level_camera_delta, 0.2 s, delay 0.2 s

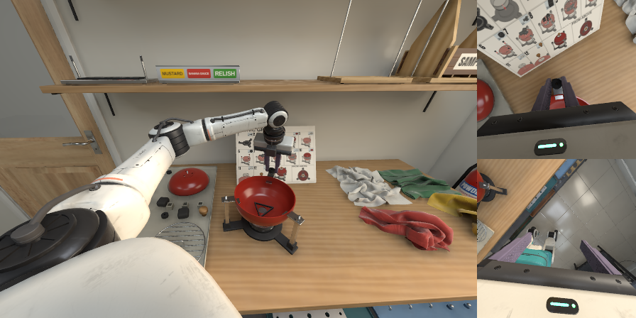R 308 125 -43, 0 100 0, 64 0 -77, 128. L 138 361 549, 13 94 32, 94 0 -35, 25. Base. Head 50 30. Camera 1383, 0 50 87, 100 0 0

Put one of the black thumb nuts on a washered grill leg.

R500500500 L500500499500578500488 B500500500
